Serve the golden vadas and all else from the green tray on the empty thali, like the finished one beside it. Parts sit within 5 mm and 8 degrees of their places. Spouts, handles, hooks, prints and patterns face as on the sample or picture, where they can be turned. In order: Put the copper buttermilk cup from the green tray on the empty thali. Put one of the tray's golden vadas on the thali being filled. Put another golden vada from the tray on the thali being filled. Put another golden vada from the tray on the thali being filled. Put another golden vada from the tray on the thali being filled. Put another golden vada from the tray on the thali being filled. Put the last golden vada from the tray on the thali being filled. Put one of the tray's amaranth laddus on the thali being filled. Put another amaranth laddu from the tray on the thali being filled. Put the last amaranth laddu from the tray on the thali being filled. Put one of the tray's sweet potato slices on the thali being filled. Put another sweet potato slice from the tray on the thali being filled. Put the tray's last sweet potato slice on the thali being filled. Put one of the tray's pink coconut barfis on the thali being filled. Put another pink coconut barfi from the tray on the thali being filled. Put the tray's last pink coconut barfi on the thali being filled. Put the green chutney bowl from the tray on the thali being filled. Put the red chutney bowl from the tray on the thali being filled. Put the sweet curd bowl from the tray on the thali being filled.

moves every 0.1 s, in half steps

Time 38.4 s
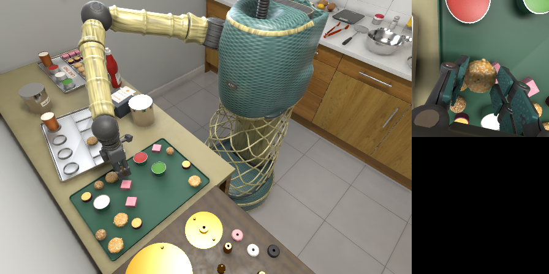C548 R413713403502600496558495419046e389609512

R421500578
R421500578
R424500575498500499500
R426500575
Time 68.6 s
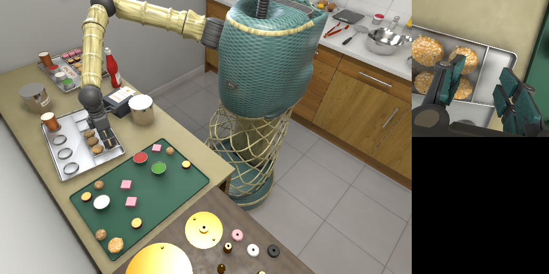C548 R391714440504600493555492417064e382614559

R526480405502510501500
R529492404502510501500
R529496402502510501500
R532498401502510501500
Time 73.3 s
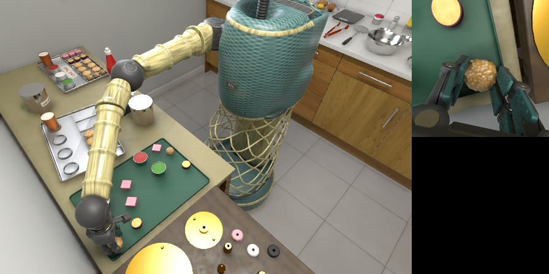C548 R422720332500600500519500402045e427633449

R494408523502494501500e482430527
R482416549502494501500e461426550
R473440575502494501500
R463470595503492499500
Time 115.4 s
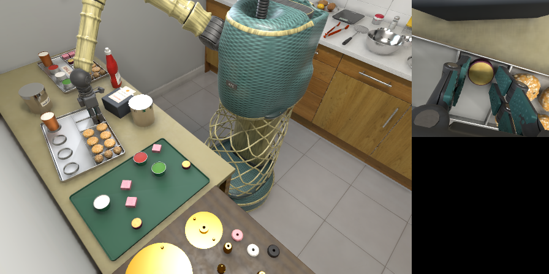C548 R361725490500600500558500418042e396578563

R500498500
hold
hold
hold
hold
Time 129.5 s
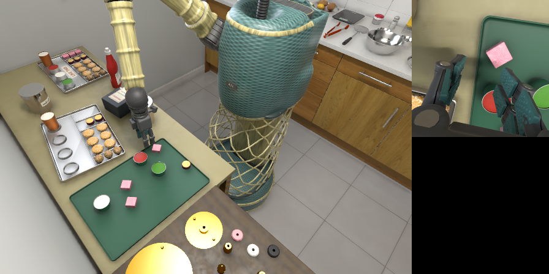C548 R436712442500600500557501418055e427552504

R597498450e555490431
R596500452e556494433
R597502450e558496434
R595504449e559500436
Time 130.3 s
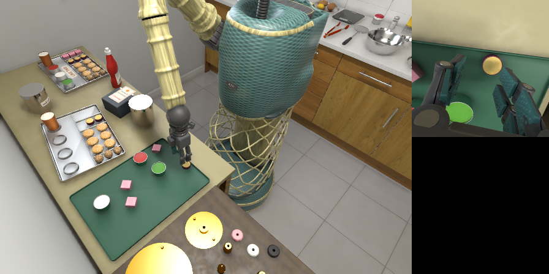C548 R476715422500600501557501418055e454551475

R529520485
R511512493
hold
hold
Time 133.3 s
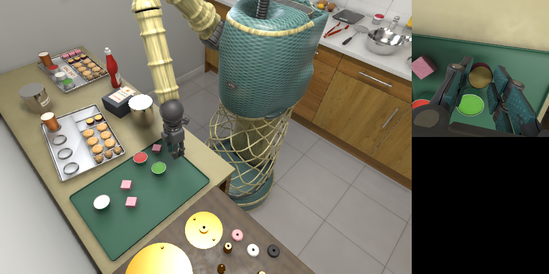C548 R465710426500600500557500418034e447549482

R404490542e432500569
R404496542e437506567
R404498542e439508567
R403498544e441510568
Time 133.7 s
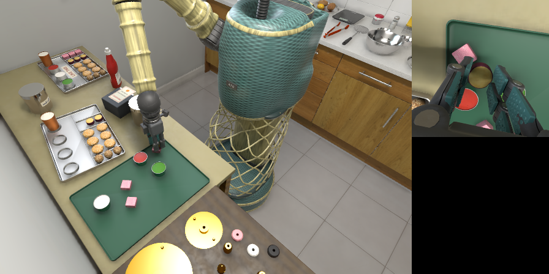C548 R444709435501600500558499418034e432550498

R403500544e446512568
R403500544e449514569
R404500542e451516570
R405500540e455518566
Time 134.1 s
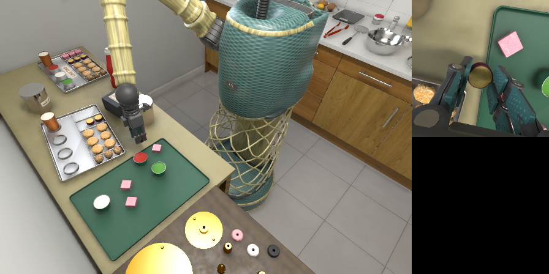C548 R425709444501600500557499418034e420554515

R402500541e458520568
R402500541e460522569
R405498540499500502500e463522567
R404498542e468524565
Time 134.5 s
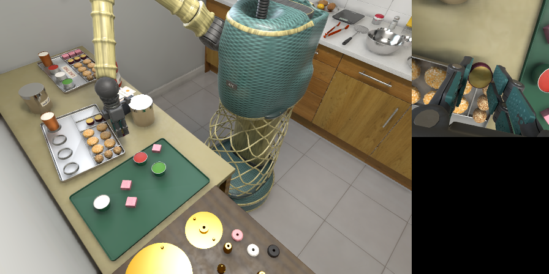C548 R401709454501600499558499418034e410559531

R404500542e470526564
R404500542e472528560
R404500542e473528556
R403500544e476530555
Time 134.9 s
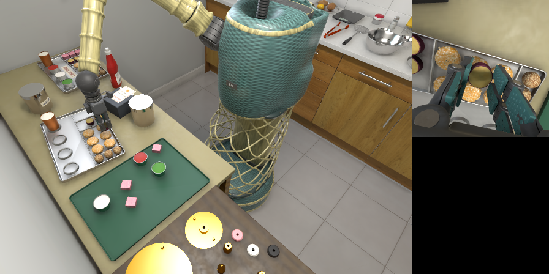C548 R380709464501600499558499418034e403566545

R404500542e478532549
R404502542e479534546
R404508542e477536539
R407514541e478538532
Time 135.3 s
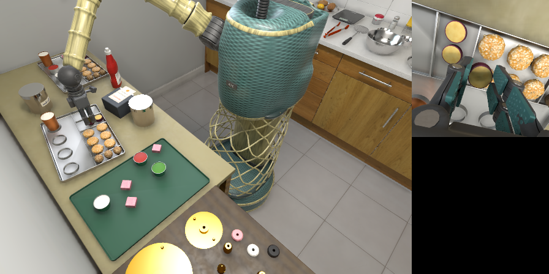C548 R358710473501600500558499418034e398574556

R417522536e480538520
R432528529e481538510
R458530517e485530501
R480528508e489520494
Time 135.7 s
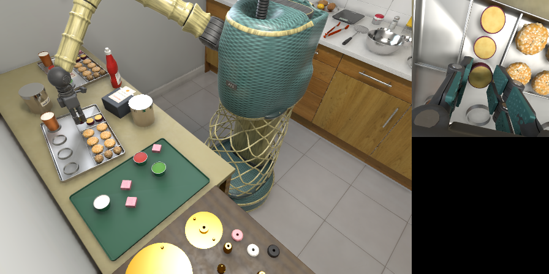C548 R346716478501600500558499418034e393583559

R495518502
hold
hold
hold
hold
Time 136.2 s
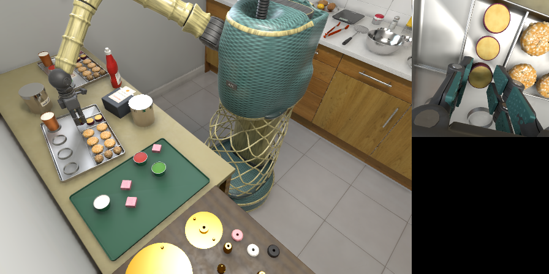C548 R345719479500600500558500418034e393584559

hold
R503498499
R505496498
hold
hold
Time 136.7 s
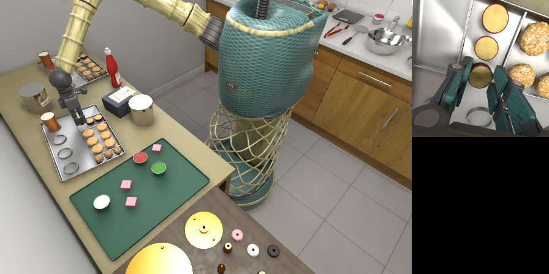C548 R345718479500600500558500418034e393584559

hold
R500516500
R497532501
R497530501
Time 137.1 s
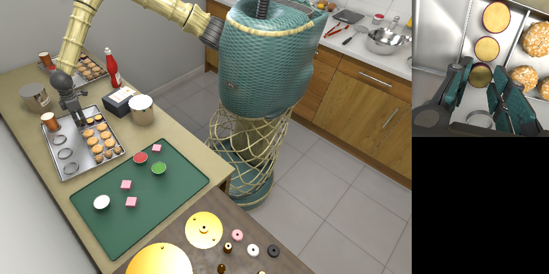C548 R345721479500600500558500418034e392586558

R500518500500500500508
R503508499
hold
hold
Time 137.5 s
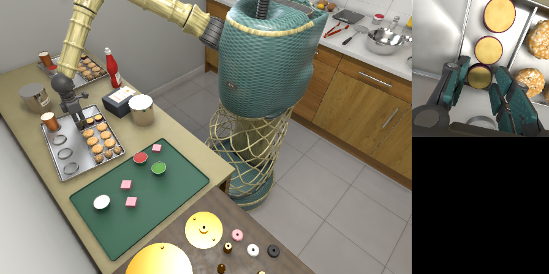C548 R345724479500600500558500418042e391587557

hold
hold
hold
R502490501
R500478500e506486502
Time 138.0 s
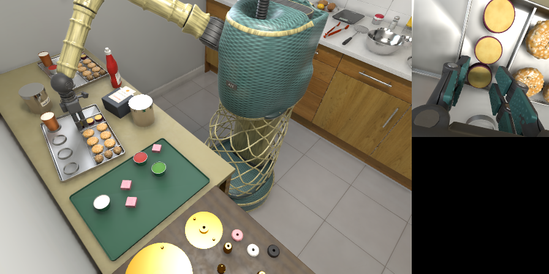C548 R345723479500600500558500418042e391587557

R500466500
R506458494
R528458470500504500500
R548462443500508500511e518462457
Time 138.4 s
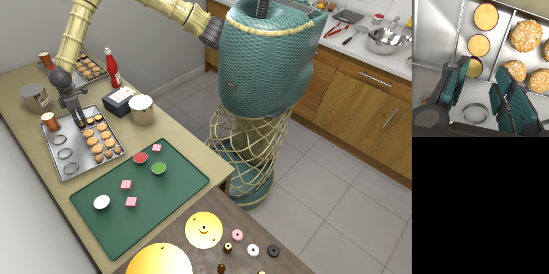C548 R348715475500600499556499417043e393582558

R562474424502512501500e519462435
R565486421502516501500e518470428
R567494422500518500500e518474428
R566498424498516499500e518478426
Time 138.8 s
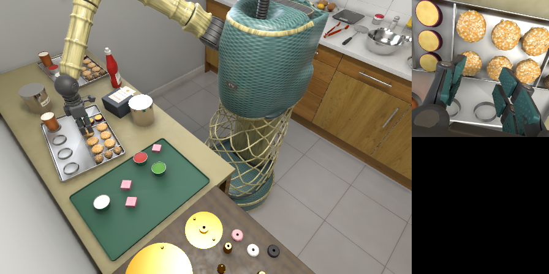C548 R363712458499600500546500411053e398575542

R567498420499516497500e520482422
R569498416501516498500e523484419
R567498420500516500500e525486420
R567500420500516500500e528486423
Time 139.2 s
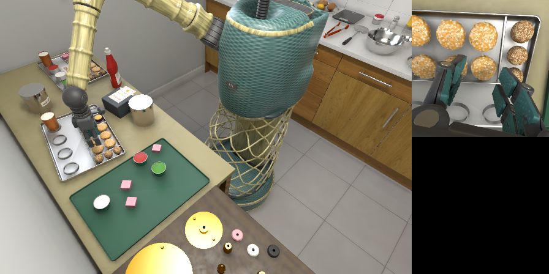C548 R377712440500600500534500406053e403571524

R567498422498516499500e530488424
R567498422498516499500e534490425
R567498420500516500500e535494426
R567500420500516500500e536496424
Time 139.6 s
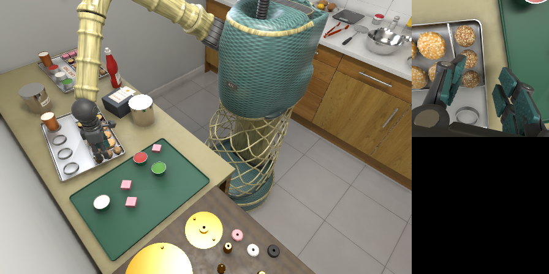C548 R392712422500600501522501402053e411569507

R565500421498516499500e537496426
R564500423498516499500e540500430
R567502422500516500500e543504428
R567506422500516500500e529514438
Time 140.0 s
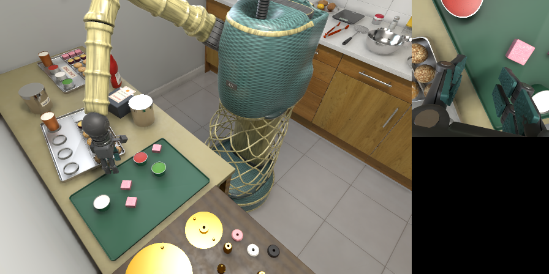C548 R407713405500600500510500400053e420569490

R560510428500516500500e516524450
R549516441498516499500e517522453
R535520457498512499500
R522520474500508500500
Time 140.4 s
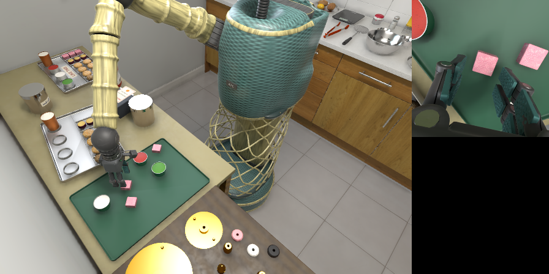C548 R416716394500600500500500400053e424573479

R510512489
R501502498498502499500
hold
hold
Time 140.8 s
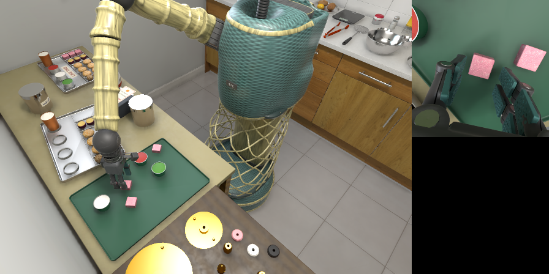C548 R417718393500600500498500400053e425574477

hold
hold
R500500500
R497500501
hold
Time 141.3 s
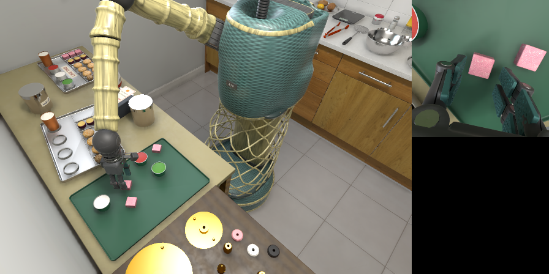C548 R417718393500600500498500400053e424574477

R499500502
hold
hold
R503520499
R502536501
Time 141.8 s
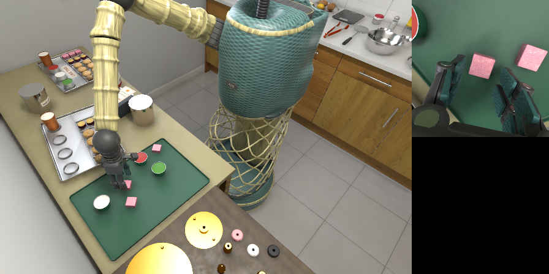C548 R417719393500600500498500400053e424575477

R500536500
R498522499e505510487
R500508500e507502492
R502502501e503500497
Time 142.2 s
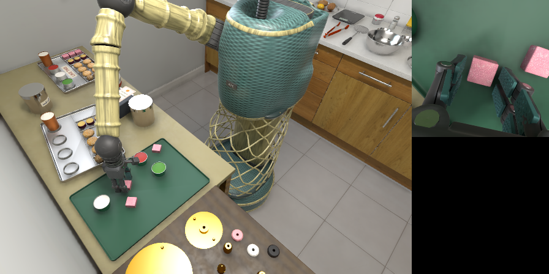C548 R417725393500600500498500400053e424578474

hold
R500500500500500500481
hold
R502498501
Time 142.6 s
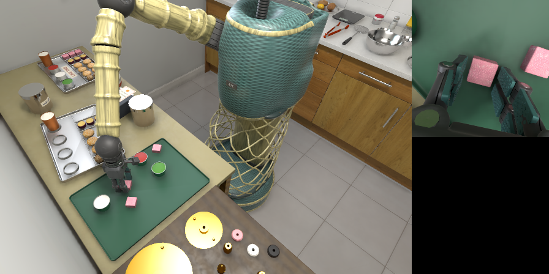C548 R417725393500600500498500400050e424578474

hold
hold
hold
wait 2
R500480500
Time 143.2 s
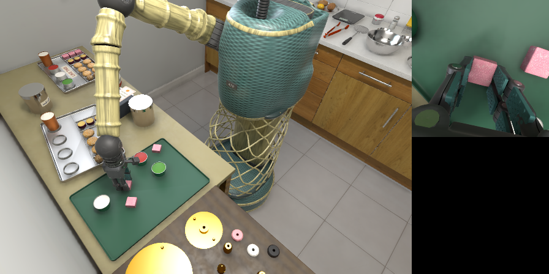C548 R417725393500600500498500400035e424578474

R496460505
R480448533500496500500
R462448565500492500500e477458570
R444464584500488500500e469466580
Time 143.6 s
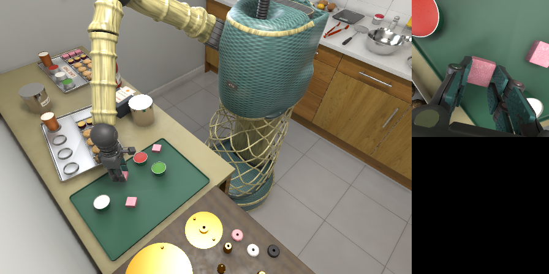C548 R412715400500600500501500400035e422571484

R438482588500486500500e462480582
R436494589500486500500e457492584
R434498589502486501500e457496582
R433500591502486501500e459500583
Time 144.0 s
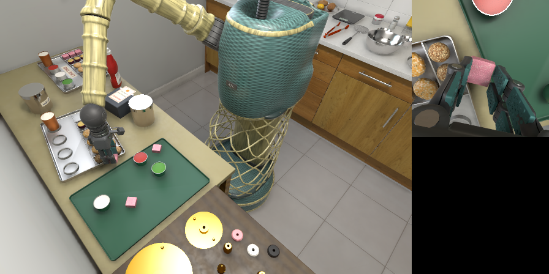C548 R398712420500600500512500401035e413568503

R434498589500486500500e463502584
R433498591500484500500e466504588
R433500591502484501500e466508588
R436500589502486501500e471510585
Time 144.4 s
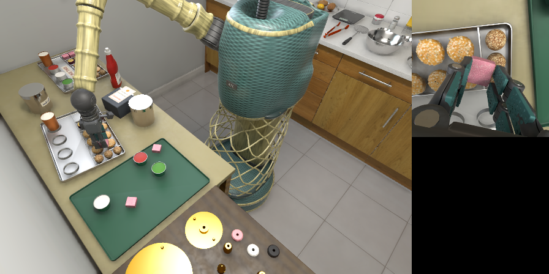C548 R383712440500600499523499403035e404569523

R435500591502486501500e474512589
R437500592502486501500e478514590
R439498591500486500500e482514589
R443500592500484500500e485514588
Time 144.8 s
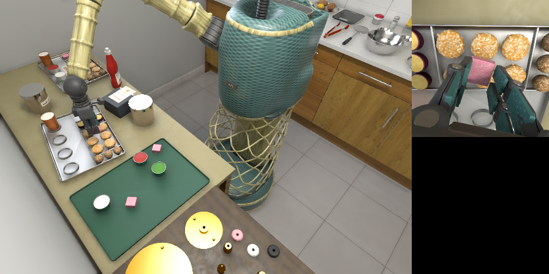C548 R369712460500600499534499406035e399572544

R447500593502484501500
R449500599502486501500
R453500600502486501500e498518593
R458504599502486501500e503516586
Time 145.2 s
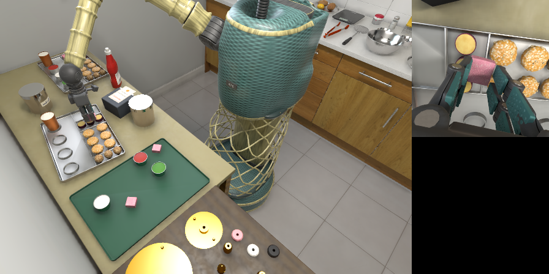C548 R357712482500600500545499411035e397577565

R462506599502486501500e505520587
R470512589500486500500e506522579
R478518577500486500500
R487522553502488501500
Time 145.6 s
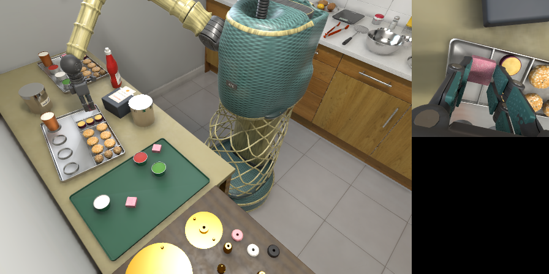C548 R350715500501600499553499415035e398583583

R494520530501492503500
R498512512501496503500
hold
hold
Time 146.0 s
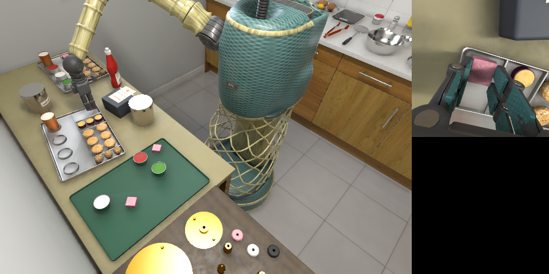C548 R349718506500600499558500418035e398585586

hold
hold
hold
R503498497
hold
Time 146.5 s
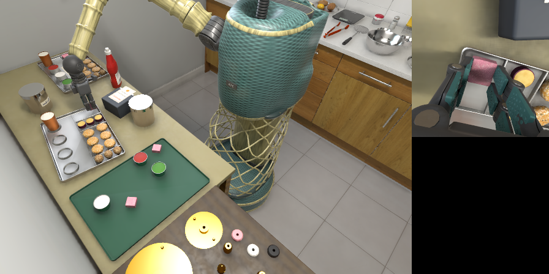C548 R349718506500600500557500418035e398584586

R503498499
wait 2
R501500498
R501516498500502500500
R500530500500504500500
